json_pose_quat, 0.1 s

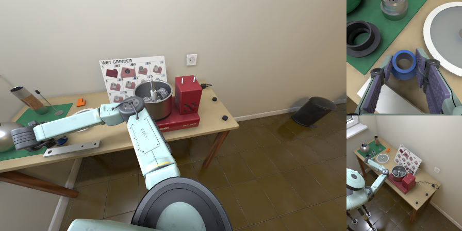R 476 665 818, 39 54 -75, 81 -58 0, 38. Base. Head 8 47. Camera 235 11 1345, 68 9 -73, 14 -99 0
{"arm": {"position": [0.476, 0.665, 0.818], "rotation": [0.163, -0.831, -0.427, -0.316], "gripper": 0.038}, "base": [0.000, 0.000, 0.000], "head": [0.139, 0.821]}

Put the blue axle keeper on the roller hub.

{"arm": {"position": [0.476, 0.665, 0.830], "gripper": 0.027}, "head": [0.140, 0.820]}
